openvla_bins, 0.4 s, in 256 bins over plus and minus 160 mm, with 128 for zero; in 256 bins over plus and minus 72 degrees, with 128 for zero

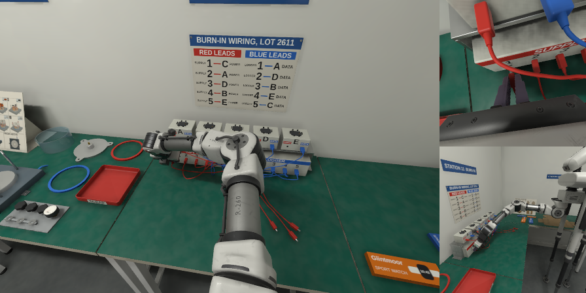R -212 61 887, 7 33 94, 99 9 -11, 11. Base. Head 7 39. Camera 657, 0 -78 -63

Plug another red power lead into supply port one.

128 131 132 128 128 128 0 128 128 128 128 128
